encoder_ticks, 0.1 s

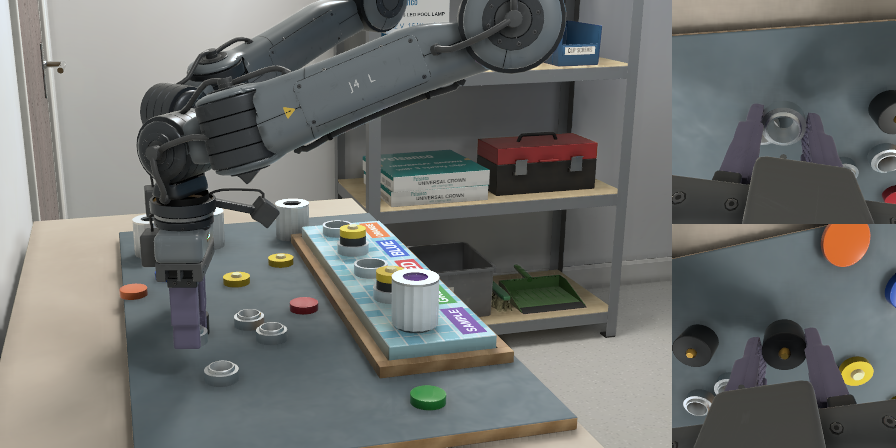R joints 5 -1 -29 70 -7 -74 35, 390 -61 68, 0 0 -100, 0 -100 0, 37. L joints 4 5 -20 73 -22 -73 27, 402 141 68, 0 0 -100, -25 -97 0, 36. Torso joints 747. Base. Camera 467 1106 474, -23 -93 -29, -97 24 -1
2101,2042,1721,2844,1973,1204,2447,37,2093,2110,1820,2873,1795,1215,2354,36,747,0,0,2048

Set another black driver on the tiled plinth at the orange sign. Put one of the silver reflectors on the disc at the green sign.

2005,2093,1739,2978,1963,1177,2444,29,2012,2124,1794,2988,1805,1177,2382,30,747,0,0,2048
